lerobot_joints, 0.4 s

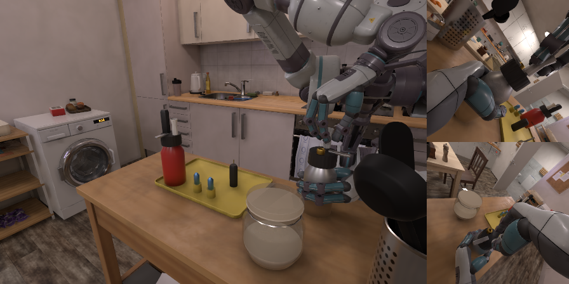R joints -4 146 52 130 106 -98 146, 535 -190 216, -5 -4 -100, 31 -95 2, 9, tips 22 41 153, 30 66 154, 6 74 154. L joints 62 25 -61 128 2 -38 125, 548 -236 82, -2 -100 -8, -100 2 1, 44, tips 22 -22 152, 30 -89 154, 6 -82 153. Torso joints 381. Base. Camera 1152 -271 409, -88 -33 -34, -34 94 -3
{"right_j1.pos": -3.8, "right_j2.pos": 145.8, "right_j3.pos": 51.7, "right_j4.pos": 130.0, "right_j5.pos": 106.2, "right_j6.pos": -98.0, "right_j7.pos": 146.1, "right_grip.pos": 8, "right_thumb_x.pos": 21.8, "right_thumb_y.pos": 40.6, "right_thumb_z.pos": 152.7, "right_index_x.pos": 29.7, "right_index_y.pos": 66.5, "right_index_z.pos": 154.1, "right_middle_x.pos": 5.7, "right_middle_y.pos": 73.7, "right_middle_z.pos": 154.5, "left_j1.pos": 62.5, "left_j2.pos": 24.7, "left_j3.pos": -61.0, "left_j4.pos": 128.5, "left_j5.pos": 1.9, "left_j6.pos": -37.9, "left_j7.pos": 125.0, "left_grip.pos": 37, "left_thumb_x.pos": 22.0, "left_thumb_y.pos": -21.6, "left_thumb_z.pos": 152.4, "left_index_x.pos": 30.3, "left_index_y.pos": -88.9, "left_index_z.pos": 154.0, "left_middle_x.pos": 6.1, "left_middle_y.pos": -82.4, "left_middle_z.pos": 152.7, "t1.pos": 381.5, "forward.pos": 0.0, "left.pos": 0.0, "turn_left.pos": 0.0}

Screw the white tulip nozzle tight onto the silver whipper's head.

{"right_j1.pos": -2.0, "right_j2.pos": 133.6, "right_j3.pos": 54.2, "right_j4.pos": 140.1, "right_j5.pos": 87.1, "right_j6.pos": -87.0, "right_j7.pos": 114.2, "right_grip.pos": 24, "right_thumb_x.pos": 21.0, "right_thumb_y.pos": 33.6, "right_thumb_z.pos": 153.7, "right_index_x.pos": 29.7, "right_index_y.pos": 81.4, "right_index_z.pos": 154.3, "right_middle_x.pos": 5.7, "right_middle_y.pos": 81.7, "right_middle_z.pos": 154.5, "left_j1.pos": 62.1, "left_j2.pos": 24.8, "left_j3.pos": -60.8, "left_j4.pos": 128.0, "left_j5.pos": 1.5, "left_j6.pos": -36.9, "left_j7.pos": 125.0, "left_grip.pos": 24, "left_thumb_x.pos": 20.6, "left_thumb_y.pos": -35.8, "left_thumb_z.pos": 151.0, "left_index_x.pos": 29.6, "left_index_y.pos": -78.9, "left_index_z.pos": 152.0, "left_middle_x.pos": 6.1, "left_middle_y.pos": -82.2, "left_middle_z.pos": 152.6, "t1.pos": 381.4, "forward.pos": 0.0, "left.pos": 0.0, "turn_left.pos": 0.0}
